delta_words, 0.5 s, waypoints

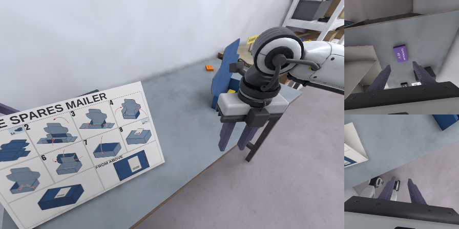R 169 339 246, 1 100 1, 100 -1 6, 45. L -509 387 357, 36 89 28, -58 -2 81, 79. Base. Head 0 42. Camera 1291, 0 67 74, 100 0 0

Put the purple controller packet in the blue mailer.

R right 0 L left 6 down 23 ccw 5 tipright 1 B500500500
